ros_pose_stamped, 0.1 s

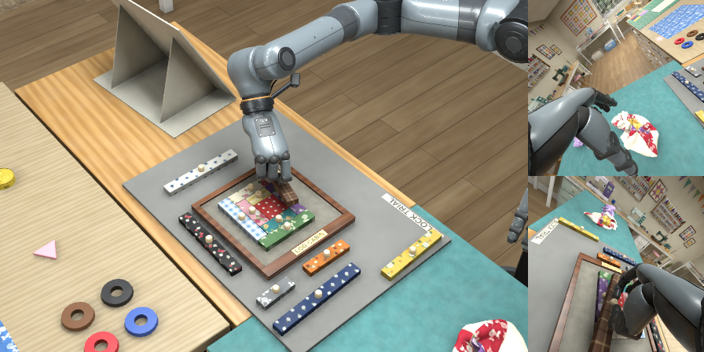R 488 -512 71, 5 4 -100, 62 78 7, 2, tips 17 32 107, 25 55 109, 6 45 63, -14 42 57. L 505 -30 287, 0 0 -100, -100 0 0, 96, tips 17 13 122, 29 -106 123, 6 -107 125, -18 -107 121. Camera 1352 80 1114, -58 -41 -70, -58 81 0
right_pose: {position: {x: 0.4883, y: -0.5124, z: 0.0707}, orientation: {x: 0.331, y: 0.943, z: 0.030, w: 0.018}}
right_gripper: {position: 0.0016}
right_thumb: {thumb_x: 0.0169, thumb_y: 0.0318, thumb_z: 0.1074}
right_index: {index_x: 0.0247, index_y: 0.0549, index_z: 0.1087}
right_middle: {middle_x: 0.0056, middle_y: 0.0449, middle_z: 0.0635}
right_ring: {ring_x: -0.0135, ring_y: 0.0424, ring_z: 0.0571}
left_pose: {position: {x: 0.5045, y: -0.0295, z: 0.2873}, orientation: {x: -0.707, y: 0.707, z: 0.000, w: 0.000}}
left_gripper: {position: 0.0960}
left_thumb: {thumb_x: 0.0168, thumb_y: 0.0126, thumb_z: 0.1220}
left_index: {index_x: 0.0291, index_y: -0.1060, index_z: 0.1235}
left_middle: {middle_x: 0.0056, middle_y: -0.1069, middle_z: 0.1246}
left_ring: {ring_x: -0.0180, ring_y: -0.1070, ring_z: 0.1210}

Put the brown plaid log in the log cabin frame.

right_pose: {position: {x: 0.4729, y: -0.4849, z: 0.0705}, orientation: {x: 0.228, y: 0.973, z: 0.032, w: 0.010}}
right_gripper: {position: 0.0000}
right_thumb: {thumb_x: 0.0188, thumb_y: 0.0379, thumb_z: 0.1052}
right_index: {index_x: 0.0242, index_y: 0.0498, index_z: 0.1059}
right_middle: {middle_x: 0.0056, middle_y: 0.0448, middle_z: 0.0635}
right_ring: {ring_x: -0.0134, ring_y: 0.0425, ring_z: 0.0575}
left_pose: {position: {x: 0.5046, y: -0.0294, z: 0.2872}, orientation: {x: -0.707, y: 0.707, z: 0.000, w: 0.000}}
